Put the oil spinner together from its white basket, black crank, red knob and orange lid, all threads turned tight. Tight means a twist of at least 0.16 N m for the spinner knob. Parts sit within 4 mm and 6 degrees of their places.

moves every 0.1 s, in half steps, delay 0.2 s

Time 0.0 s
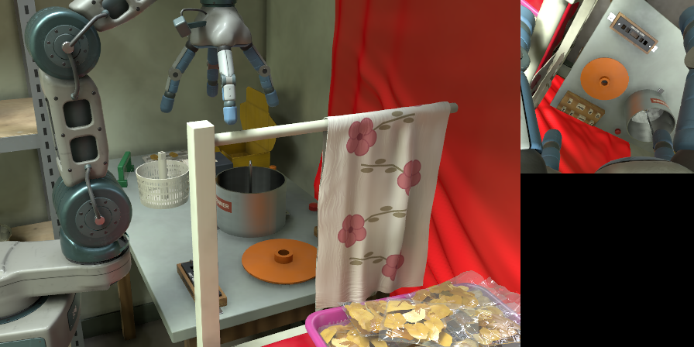C522 R485556477500600500475500597160t500407658i593500658m500593658r407500658e430528448

hold
B500500502
B500500509
B500500519
B500500529
R499500502 B500500537
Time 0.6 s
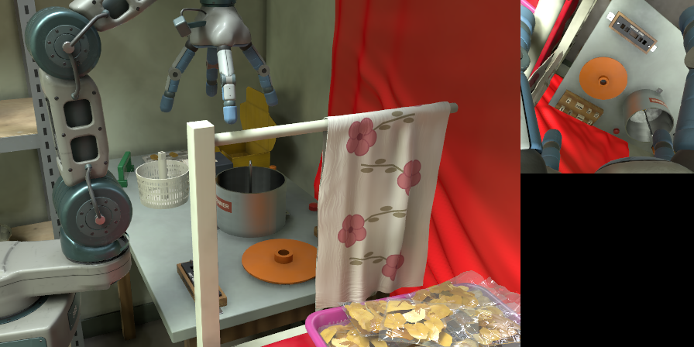C522 R484556480500600500472500596160t500407658i593500658m500593658r407500658e430528449

B500500544
R499500502 B500500551
B500500558
B500500564
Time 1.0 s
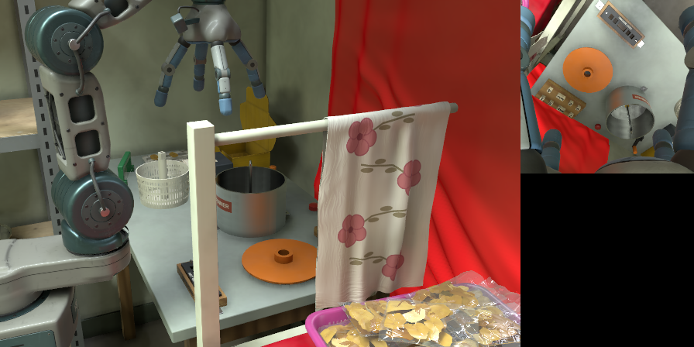C522 R477556493500600500460500591160t500407658i593500658m500593658r407500658e428528456

B500500569
B500500574
R499500502 B500500577
B500500579
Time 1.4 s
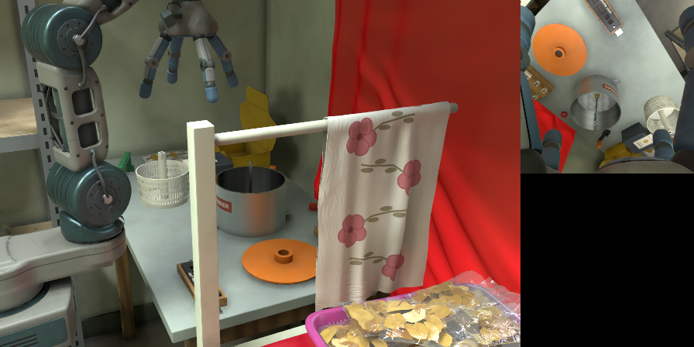C522 R463557513500600500441500581160t500407658i593500658m500593658r407500658e423528466

B500500580
B500500581
B500500580
B500500578
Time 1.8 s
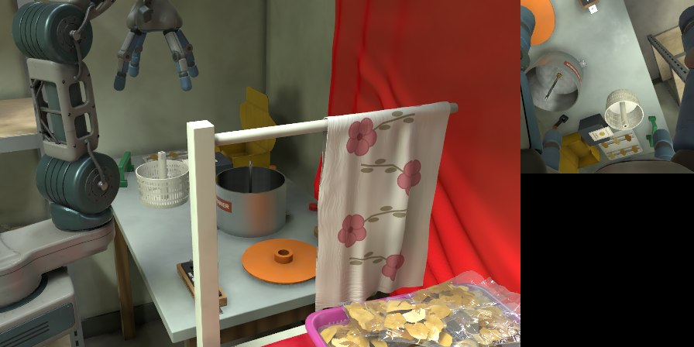C522 R442557532500600500423500564160t500407658i593500658m500593658r407500658e414528476

B500500575
B500500571
B500500566
B500500560
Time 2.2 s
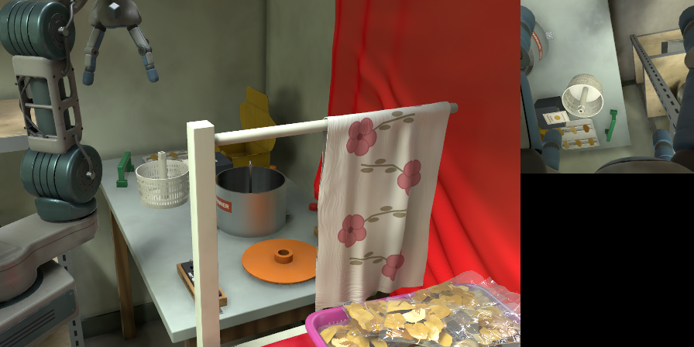C522 R418557544500600500411500545160t500407658i593500658m500593658r407500658e404528484

B500500553
R503500500 B500500546
B500500538
B500500530
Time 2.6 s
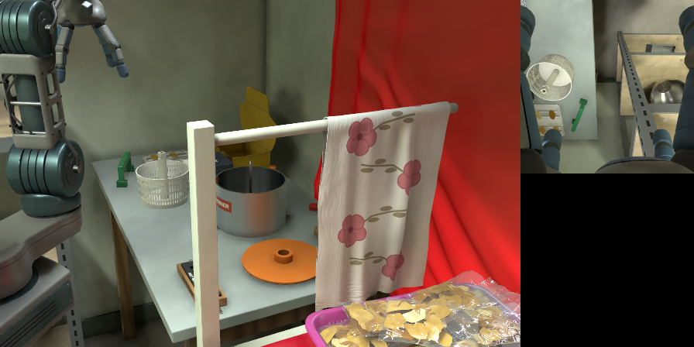C522 R400557550500600500404500529160t500407658i593500658m500593658r407500658e396528487

B500500521
B500500512
R503500500 B502500504
B509500500
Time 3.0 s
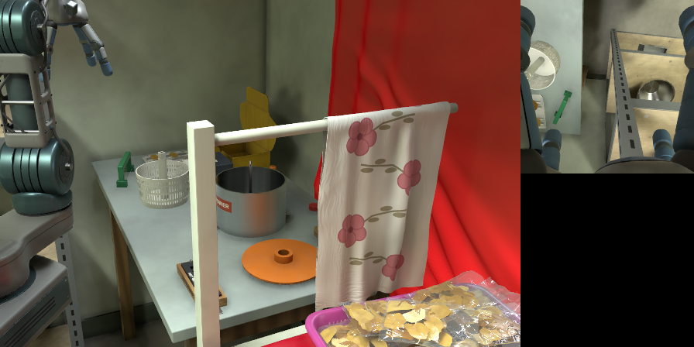C522 R392557551500600500403500522160t500407658i593500658m500593658r407500658e393528489

R502500501 B521500499
B534500499
B546500499
B554500500
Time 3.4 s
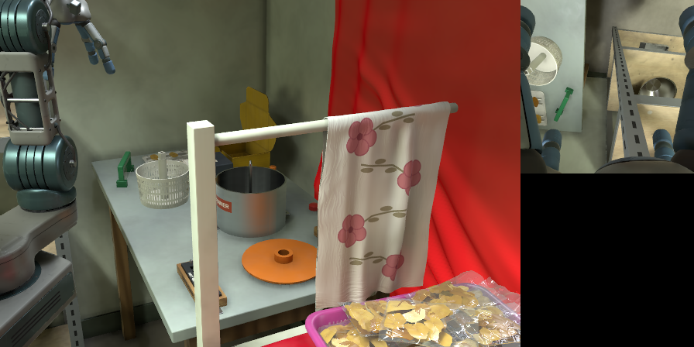C522 R394556559500600500403500522160t500407658i593500658m500593658r407500658e395528497

B558500500
B560500500
B559500500
B554500500
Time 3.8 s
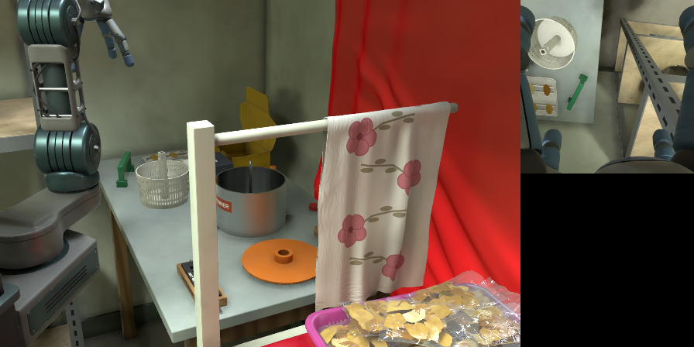C522 R400556584500600500403500522160t500407658i593500658m500593658r407500658e400528522

B547500500
B537500500
B524500500
B511500500
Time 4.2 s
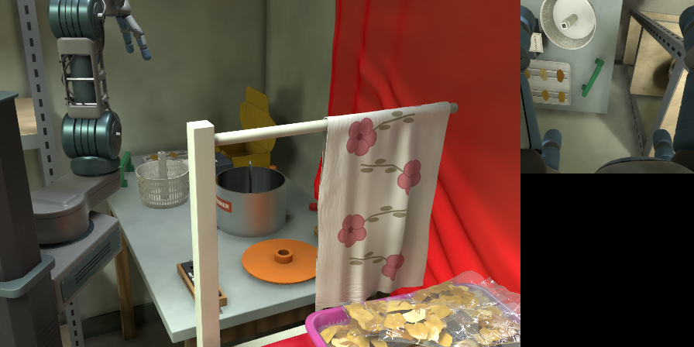C522 R405557605500600500403500522160t500407658i593500658m500593658r407500658e405528542

hold
hold
hold
hold
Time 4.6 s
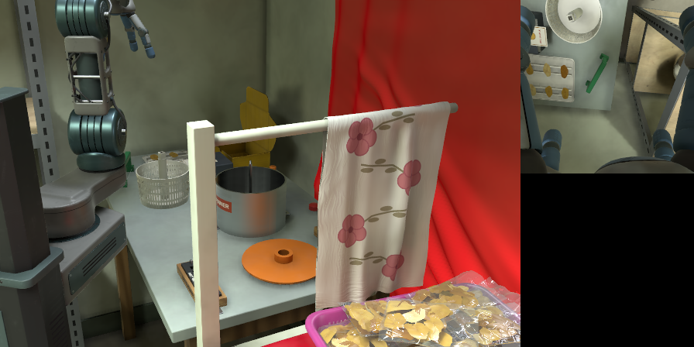C522 R405556607500600500403500522160t500407658i593500658m500593658r407500658e406528545

R506512502t500509500i491500500m500491500r509500500
R515526504t500512500i488500500m500488500r512500500
R528546506t500511500i489500500m500489500r511500500
R536560509t500511499i490500499m500490499r510500499
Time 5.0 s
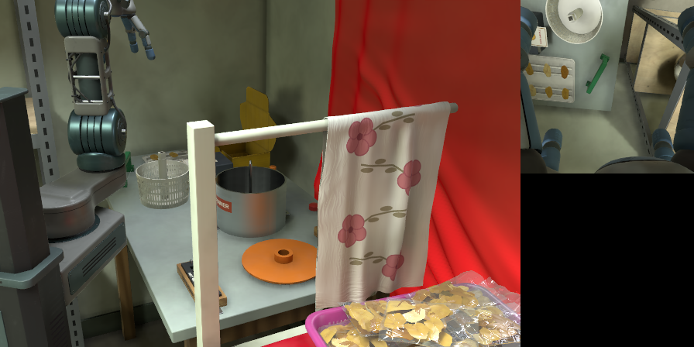C522 R407559608500600500403500522153t500414658i587500658m500587658r413500658e406528544

R540568510t500511500i489500500m500489500r511500500
R542570511t500511500i489500500m500489500r511500500
R542570511t500512500i489500500m500489500r511500500
R540570510t500511500i489500500m500489500r511500500
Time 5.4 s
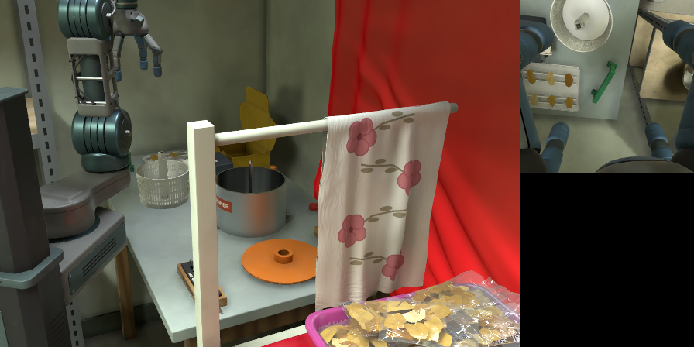C522 R415573610500600499403500522127t500428658i574500658m500574658r426500658e409528541

R537572510t500511500i489500500m500489500r511500500
R534574508t500512500i489500500m500489500r511500500
R531576508t500512500i489500500m500489500r511500500
R528578506t500512500i489500500m500489500r511500500
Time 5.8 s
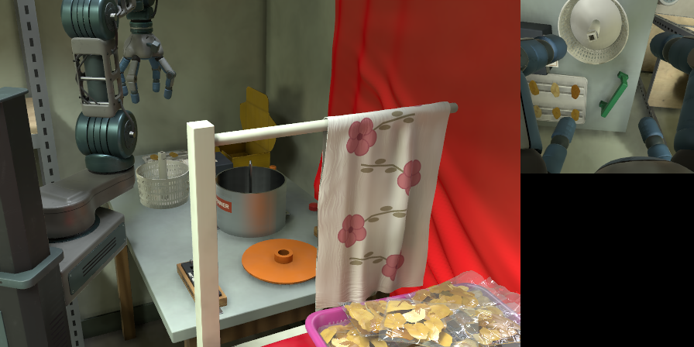C522 R423589612500600499402500522102t500441658i562500658m500562658r438500658e412528541

R521580506t500512500i488500500m500488500r512500500
R516580505t500512500i488500500m500488500r512500500
R510578503t500513500i488500500m500488500r512500500
R506574502t500512500i487500500m500487500r513500500
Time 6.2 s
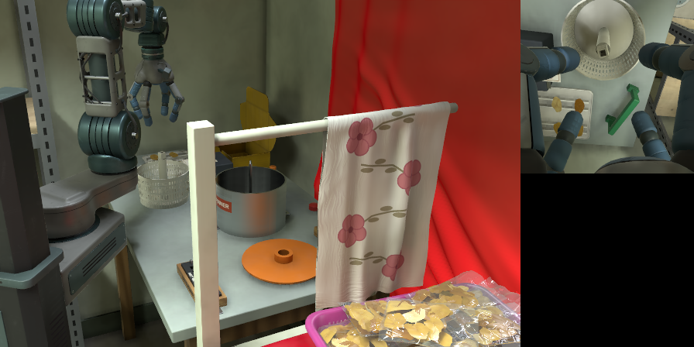C522 R428606613500600499403500522074t500456658i549500658m500549658r451500658e414528544

R503558500t500506500i487500500m500487500r513500500
R503540500i496500499m500496499r504500499
R500520500t500510497i487500496m500487496r513500496
Rt500502500i496500500m500496500r504500500
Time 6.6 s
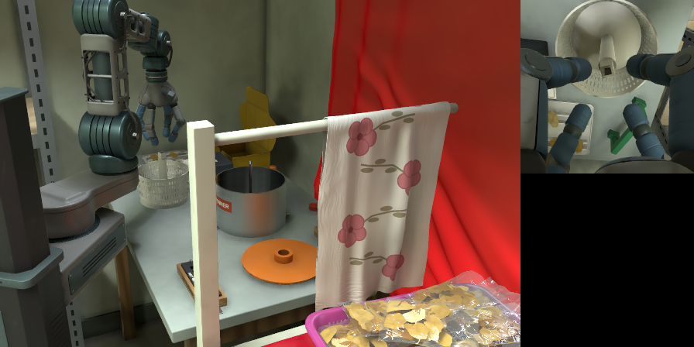C522 R429619614500600500402500522050t500466658i536500658m500536658r464500658e415528548

Rt500508497i487500496m500487496r513500496
Rt500497501i501500501m500501501r499500501
R500502500t500497501i502500501m500502501r498500501
R500512500
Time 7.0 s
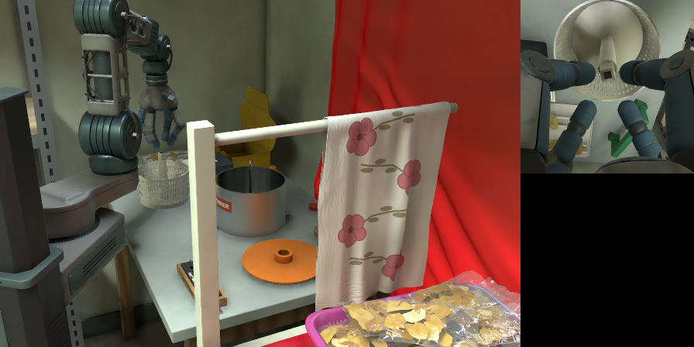C522 R429620614500600500403500522035t500473656i527500655m500527655r473500655e415528548

R501524498
R501544498
R500560500
R500570500
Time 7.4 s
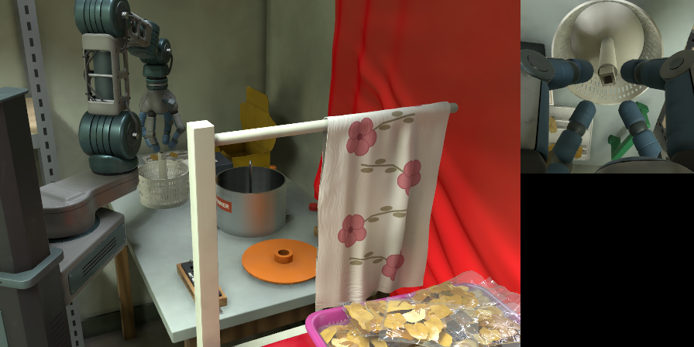C522 R429625613500600500403500522044t500468658i531500657m500531657r469500657e416528550

R500570500t500505500i496500500m500496500r504500500
R500558500
R500544500t500505500i496500500m500496500r504500500
R500532500t500505500i496500500m500496500r504500500
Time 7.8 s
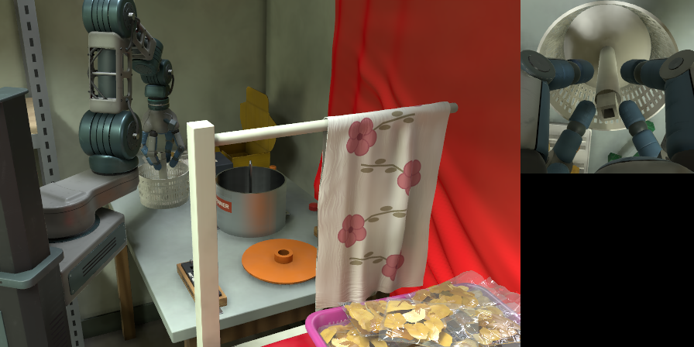C522 R429639613500600499403500522038t500472658i529500657m500529657r471500657e417529558

R501522498t500505500i496500500m500496500r504500500
R500512500t500505500i496500500m500496500r504500500
Rt500505500i496500500m500496500r504500500
R500500500t500505500i496500500m500496500r504500500
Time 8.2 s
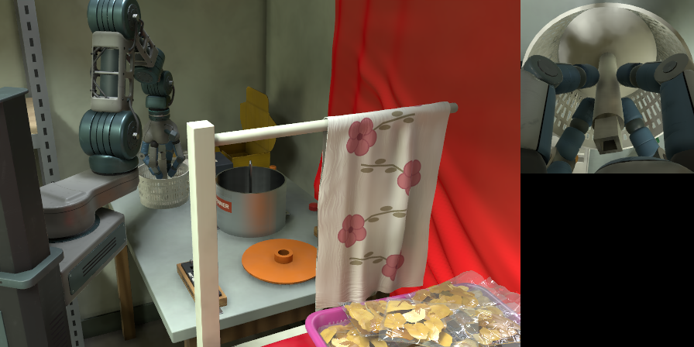C522 R429645613500600500403500522028t500477658i525500657m500525657r475500657e418530562

Rt500505500i496500500m500496500r504500500
Rt500500499i496500500m500496500r504500500
Ri498500500m500495500r504500500
Ri501500500m500501500r505500500
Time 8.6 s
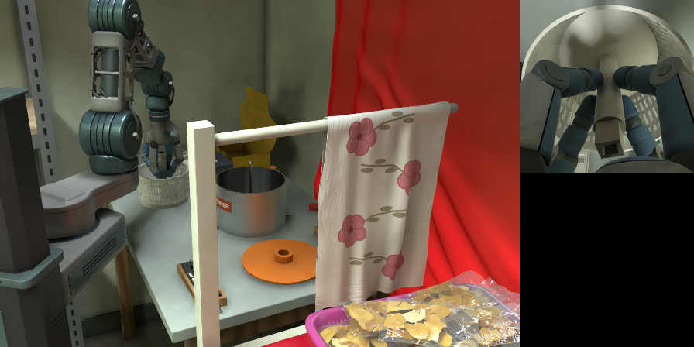C522 R429645613500600500403500522021t500482658i521500658m500521658r480500657e418530562

Ri501500500m500501500r502500500
Rt500507497i488500494m500488494r511500494
Rt500513494i478500489m500478489r519500489
Ri479500490m500480490r518500490
Rt500513494i478500489m500479489r520500489
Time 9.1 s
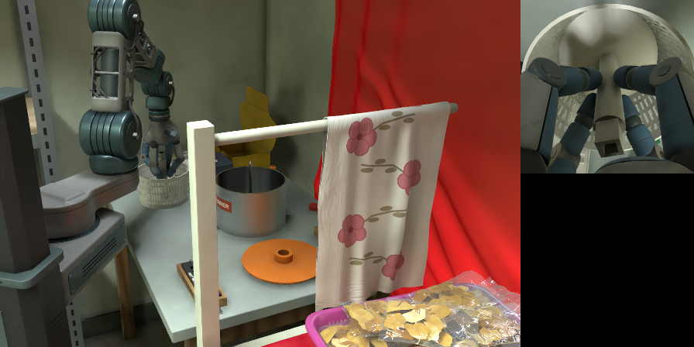C522 R429645613500600500403500522018t500482656i520500657m500519657r483500657e418530562

Ri478500488m500479488r520500488
R500496500i477500488m500478488r521500488
R500484500t500513493i477500487m500477487r521500487
R500468500t500514493i476500487
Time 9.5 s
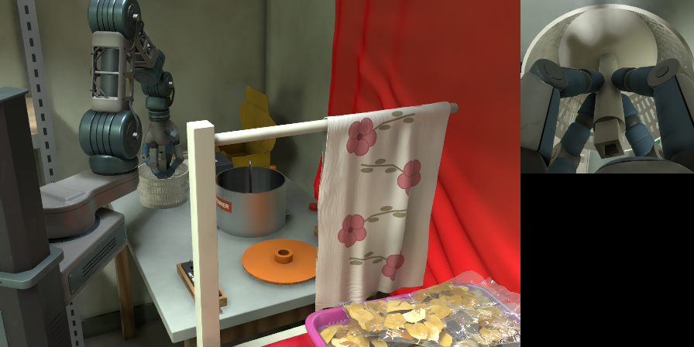C522 R429645613500600500403500522017t500483656i519500657m500518657r484500657e418530562

R500444500i476500486m500476486r522500486
R500420500t500515492i474500485m500475485r523500486
R500404500t500517490i471500482m500472482r526500483
R500396500t500518490i470500481m500471482r527500482
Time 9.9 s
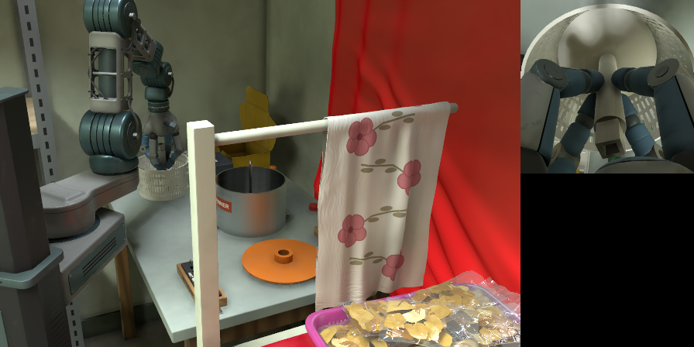C522 R429633614500600500403500522016t500483656i519500657m500518657r484500656e417528554

R504394498
R509394494
R525400486
R540408480
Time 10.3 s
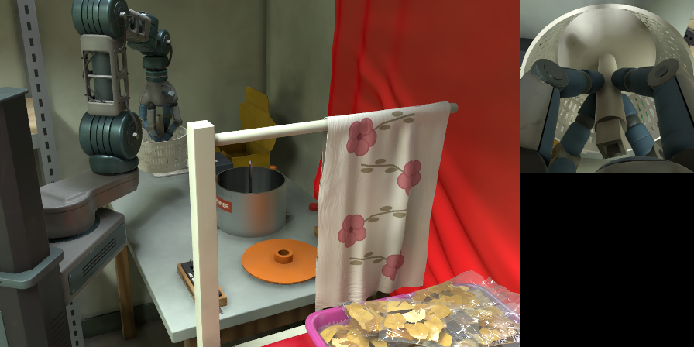C522 R429611613500600500403500522016t500483656i519500657m500518657r484500656e415528544

R558422469500506500500
R572440461500514500500
R584462455497518500500
R590478453497516500500
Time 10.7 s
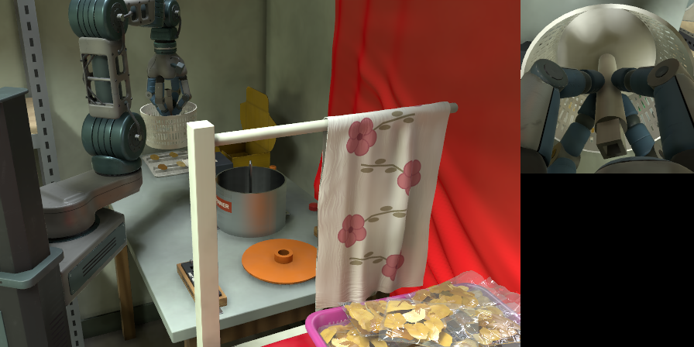C522 R441594607500600501404500527016t500483656i519500657m500518657r484500656e417528538

R593490450500516500500
R593496450501514498500
R593500450500514500500
R593500450498514499500
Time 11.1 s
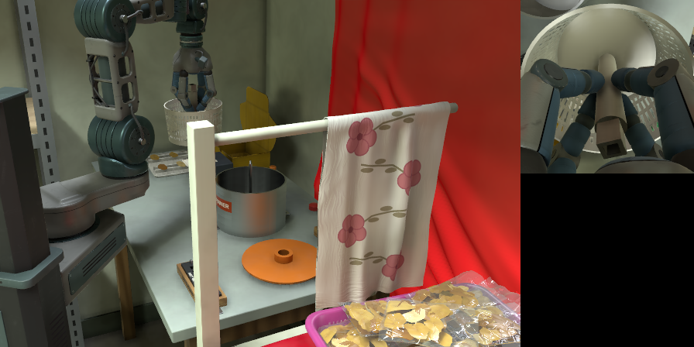C522 R460591596500600500408500538016t500483656i519500657m500518657r484500656e422528535

R593500450498514499500
R592500451500514500500
R586500455501514498500m499471481r526500483
R578498459501512498500
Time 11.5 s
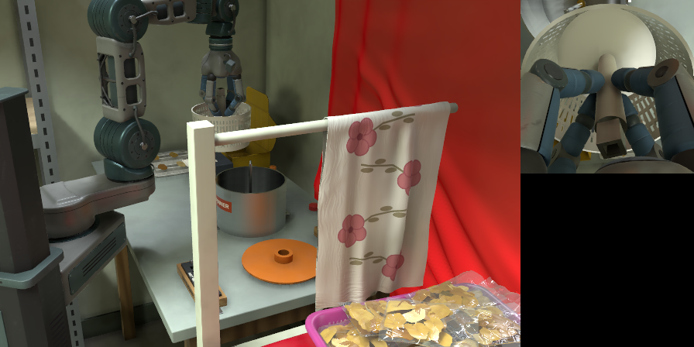C522 R480592586499600500412500547016t500483656i519500657m500518657r484500656e430528535

R557498468498508499500
R537500480498506499500
R516500492
hold
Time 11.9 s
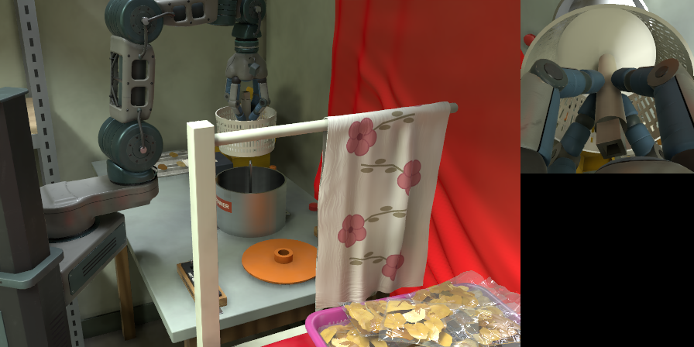C522 R493592579500600500415500553016t500483656i519500657m500518657r484500656e436528535

R500498500
hold
R500500500
R499510502
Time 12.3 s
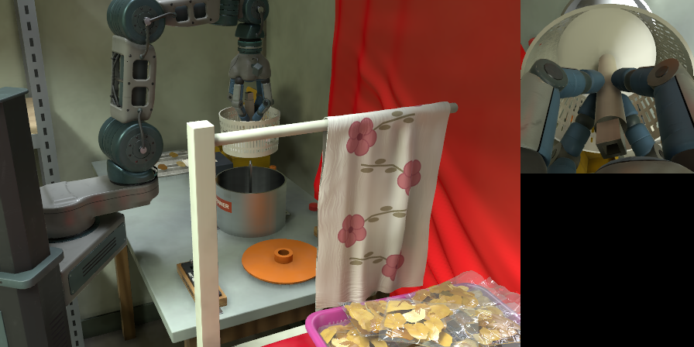C522 R494592579500600500416500554016t500483656i519500657m500518657r484500656e437528535

R499522502
R499530502
R500532500
R502528501
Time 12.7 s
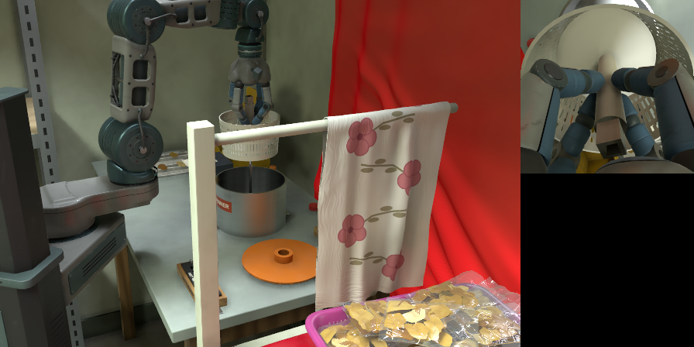C522 R494596579500600499416500554016t500483656i519500657m500518657r484500656e437528535

R502520501m499471482r526500484
R500516500
R498516499i469500480m499471481
R498516499m499471481
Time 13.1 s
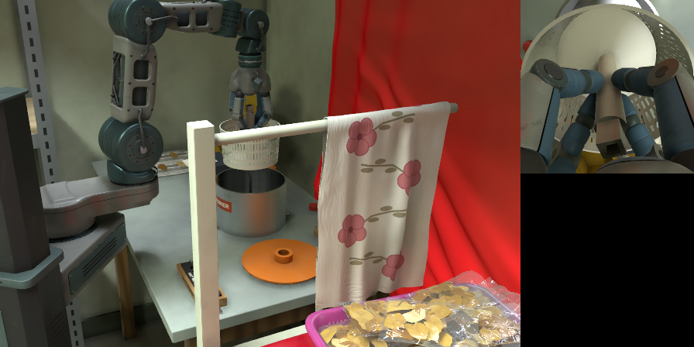C522 R494601579500600500416500554016t500483656i519500657m500518657r484500656e437528536

R500514500m499471481
Rm499471481
Rm499471481
Rm499471481
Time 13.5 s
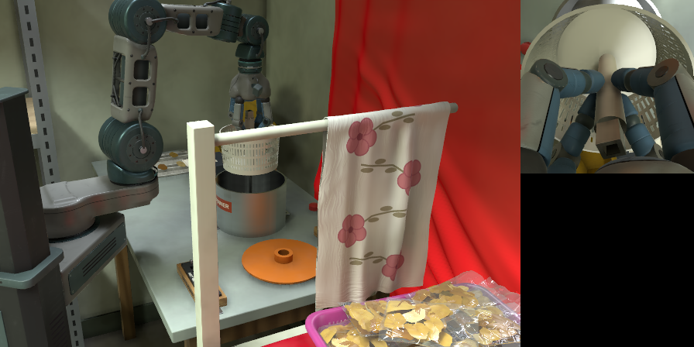C522 R494604579500600500416500554016t500483656i519500657m500518657r484500656e437528536

Rm499471481
R500502500m499471481
R500514500m498471481
R500532500500502500500m498471481
R500558500m498471481
R502576501500504500500m498471481
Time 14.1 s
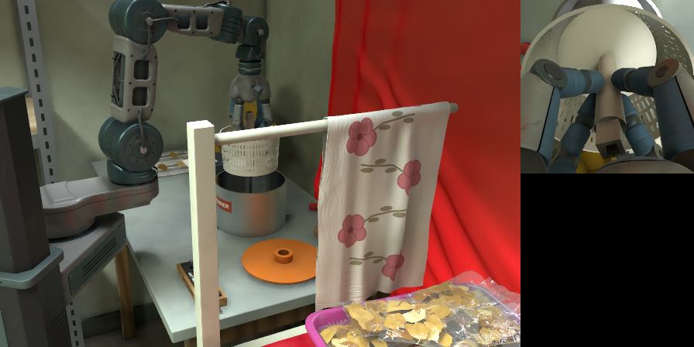C522 R494606579500600500416500554016t500483656i519500657m500518657r484500656e438529536

R502586501m498471481
R502588501501504498500m498471482
R500584500501504498500m498471482
R500574500501504498500m498471482
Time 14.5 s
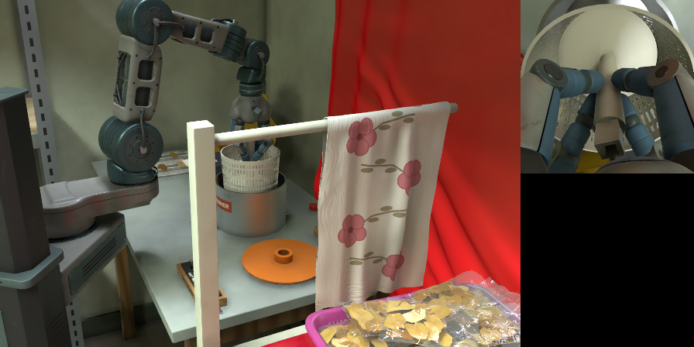C522 R495623579500600499417500556016t500483656i519500657m500518657r484500656e442530540

R500554500m498471482
R500534500t500513493i476500486m498477487r520500489
R500524500t500505498i492500496m499492496r507500497
R502520501t500499500i501500500m500501500r499500500
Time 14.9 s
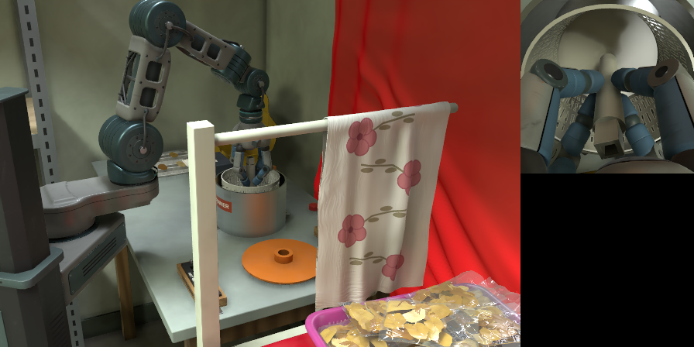C522 R495637579500600500418500558016t500483656i519500657m500518657r484500656e447531543

R502510501t500497500i503500500m500503500r497500500
Rt500495500i505500500m500505500r495500500
Rt500487501i511500500m500512500r486500500
Ri512500500
